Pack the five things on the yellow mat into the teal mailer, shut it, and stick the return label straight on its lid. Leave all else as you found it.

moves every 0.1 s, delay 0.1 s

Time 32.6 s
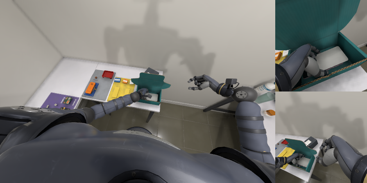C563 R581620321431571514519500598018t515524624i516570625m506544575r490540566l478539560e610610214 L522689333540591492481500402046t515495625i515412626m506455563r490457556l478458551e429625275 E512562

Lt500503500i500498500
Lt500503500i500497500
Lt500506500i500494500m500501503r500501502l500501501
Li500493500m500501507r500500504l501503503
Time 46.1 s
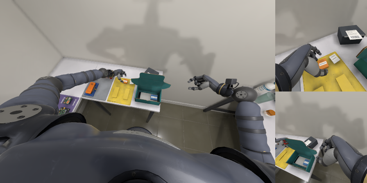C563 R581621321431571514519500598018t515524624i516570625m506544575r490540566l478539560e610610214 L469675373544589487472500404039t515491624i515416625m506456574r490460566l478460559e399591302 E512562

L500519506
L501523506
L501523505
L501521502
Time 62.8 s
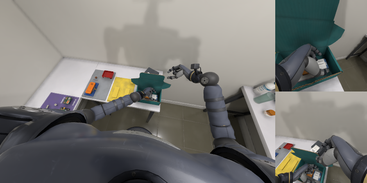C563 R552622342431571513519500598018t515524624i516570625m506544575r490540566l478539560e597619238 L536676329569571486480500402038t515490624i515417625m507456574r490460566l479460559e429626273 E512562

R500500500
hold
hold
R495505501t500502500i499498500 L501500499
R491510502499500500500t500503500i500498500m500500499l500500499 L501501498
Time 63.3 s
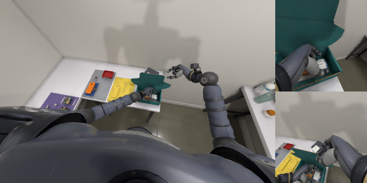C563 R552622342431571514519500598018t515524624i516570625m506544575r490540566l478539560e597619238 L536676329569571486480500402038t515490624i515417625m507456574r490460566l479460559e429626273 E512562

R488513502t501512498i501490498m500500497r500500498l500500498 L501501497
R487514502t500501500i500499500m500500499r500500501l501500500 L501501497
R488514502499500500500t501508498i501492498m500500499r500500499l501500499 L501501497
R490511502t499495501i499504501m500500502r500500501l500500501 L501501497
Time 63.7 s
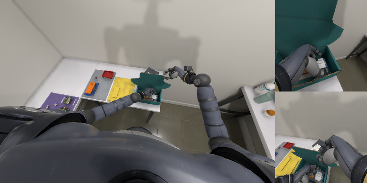C563 R547628343431571513519501598009t516530623i516565624m506544573r490540565l479539559e593620239 L536677328569571486480500402037t515489624i515417625m507456574r490460566l479460559e430626272 E512562

R494506502i499503501
Rr500500501l500500501 Lt500501500
L500500499
hold
Lt500502500
hold
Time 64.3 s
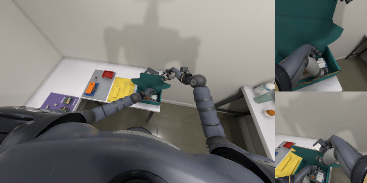C563 R545630344430571512519502598014t515527624i515567625m506544574r490540566l479539560e591621239 L536677328569571486480500402037t515489624i515417625m507456574r490460566l479460559e430626271 E512562

Rt500505500i500496500
hold
Ri500496500
Rt500504500i500496500
Ri500496500
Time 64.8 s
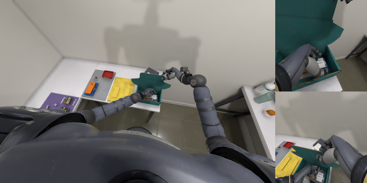C563 R545630344430571512519502598007t515531624i515563625m506544574r490540566l479539560e591621239 L536677328569571486480500402037t515489624i515417625m507456574r490460566l479460559e430626271 E512562

Rt500503500i500495500
Rt500504500i501495500 Lt500502500
Ri501495500
Rt500504500i501495500
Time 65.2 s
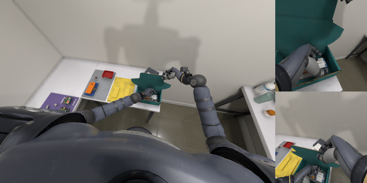C563 R545630344430571512519502598000t515535624i516557626m506544574r490540566l479539560e591621239 L536677328569571486480500402037t515489624i515417625m507456574r490460566l479460559e430626271 E512562

Rt500504500i500495500
Rt500504500i500495500 Lt500502500
Rt500501500i500498500
Rt501508497i502491496m500500498r500500499l500500499
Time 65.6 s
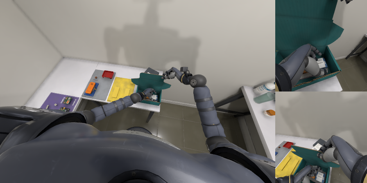C563 R545630344430571512519502598000t515538625i516554626m506544574r490540566l479539560e591621239 L536677328569571486480500402038t515490624i515417625m507456574r490460566l479460559e430626271 E512562

Rt502516493i503484492m500500497r500500497l501500497
Rt503522491i504481490m500500497
Rt502522491m500500497r500500497l501501497
R500500498503499500500t502522491i504480491m500500497r500500497l501500497
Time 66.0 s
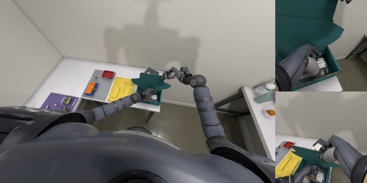C563 R545631344430571512519502598000t515539624i517552625m506544571r490540563l479539557e591621239 L536677328569571486480500402038t515490624i515417625m507456574r490460566l479460559e430626271 E512562

R500500495508499499500m500500497l500500498
R499500493513500498500i504479491m500500497r500500497l500500498
R498500492517500497500
R498501492518500497500t502520492i504478490m500500497r500501497l500501498
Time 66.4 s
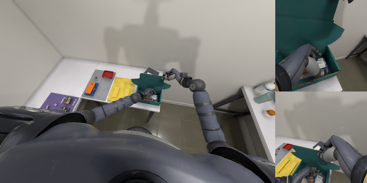C563 R544631342432570522518487598000t515540624i516552626m506544568r490540560l479540554e591623234 L536677328569571486480500402039t515491624i515417625m507456574r490460566l479460559e430626271 E512562

R498501492518500497500
R498501492518500497500m500500497l500501498 Lt501500500
R498501492518500497500
R498502491518500497500m500501498r500501499
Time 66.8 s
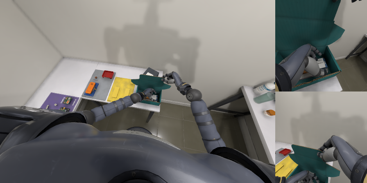C563 R544631340436565540517460590000t516541624i517553626m506544564r490541557l478541552e590623223 L536677328569571486480500402039t515491624i515417625m507456574r490460566l479460559e430626271 E512562

R498503490518500497500
R498503490518500497500
R498504491518500497500t500519492r499501499l500501499 Lt499499500
R498504491518500497500
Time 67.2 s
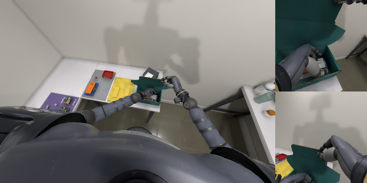C563 R543632336439555557514437576000t517541624i517553626m506545563r490541557l478541552e598619217 L536677328569571486480500402038t515490624i515417625m507456574r490460566l479460559e430626271 E512562

R499505491518500497500
R499506491518500497500
R498507491518500497500
R498509490518500497500t497519492r500501500
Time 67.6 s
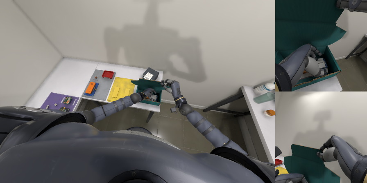C563 R543633332442541570510418556000t518541624i517554626m506545563r490542556l478542551e608613220 L536677328569571486480500402037t515489624i515417625m507456574r490460566l479460559e430626271 E512562

R498511491518500497500
R498516491517500497500 Lt500501500
R499522491516500497500
R499526494516500497500 Lt501501500
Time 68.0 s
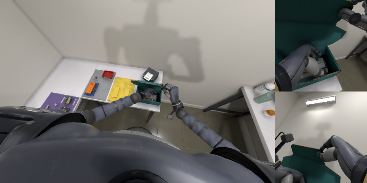C563 R542637328443524579506406533000t517542623i517554626m506545563r490543556l478542551e605614223 L536677328569571486480500402037t515489624i515417625m507456574r490460566l479460559e430626272 E512562

R500527498516500497500
R500524502515499497500t498516493i504475488
R500519504513499497500
R500512504509500498500
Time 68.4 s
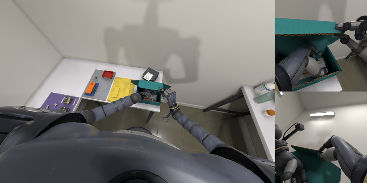C563 R542646327444506582502400509000t515541624i517553626m506545563r490543556l478542551e597620229 L536677328569571486480500402038t515490624i515417625m507456574r490460566l479460559e430626272 E512562

R500506503504500499500t501519492i504477489
R500503502
hold
hold
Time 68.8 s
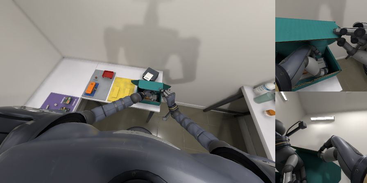C563 R542647327444501583501400502000t514540624i516552626m506545563r490543556l478542551e593622234 L536677328569571486480500402038t515490624i515417625m507456574r490460566l479460559e430626272 E512562

R500499501495500500500t501510497i502488496e508496497 L500498502t499492500i500508500
R501496501491500501500t501500500i501500500 L500495503t499488500i500512500
R501493501488500502500t500499500i500501500 L501490502t500489500i500512500
R502492501486500502500t500497500i500502500 L500486500t500496500i500506500e495498503
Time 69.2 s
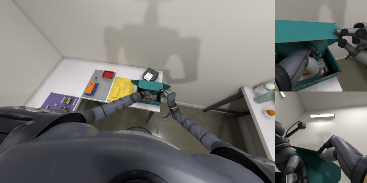C563 R542646327444507582502401510000t515539624i517554626m506545563r490543556l478542551e596620232 L536675328569571486480500402025t515481625i515426626m507456574r490460566l479460559e430626272 E512562

R502490500485500502500t499496500i499502499 L496482499t500497500i500503500e490497503
R502489498485500503500t500492500i499508499m500500502r500499502l500499501 L490481498501501500500t500497500e484495502
R505487495486500503500t500487500i498515498m500497504r500500504l501497503 L475486498502502500500t501497499i501506499m500500499e471491502
R509485493487500502500t501490500i499515498m500499507r500499503l500499504 L461492497504504500500t500498500i500501500m499500500e459485501
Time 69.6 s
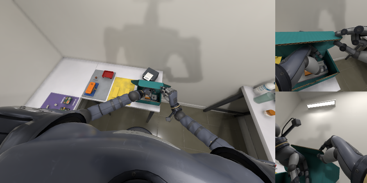C563 R543642326443523579506405532005t514533624i516562626m506545564r490542557l478541551e603616225 L533668328569571486480501402018t515477625i515430626m507456574r490460566l479460559e425625273 E512562

R512482491487499502500i499511498m500500504r500498506l501499503 L451495496505505500500e451479501
R513481490487499501500t501498500i500503499m500501506r500498505l501499505 L447495496505505500500m500500501
R513486494491496498500t500499500i500497501m500500505r500499505 L446495496504506500500i500499500
R513491499496492494500i500495501r500500502l500500504 L448494496505507500500
